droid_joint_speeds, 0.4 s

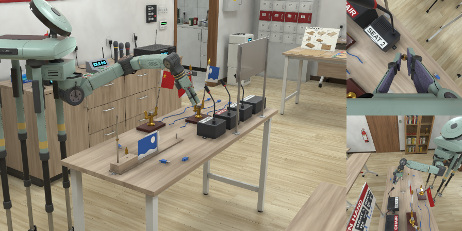R joints -42 110 82 84 94 80 -64, 896 -10 1007, 50 5 -86, 30 -95 12, 14. Torso joints 601. Base. Camera 969 -2186 1625, -8 95 -31, 100 9 1

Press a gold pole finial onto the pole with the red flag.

[-0.47, -0.02, -0.60, 0.03, -0.52, 0.24, 0.84, 0.94, 0.001, 0.000, 0.000, 0.000]
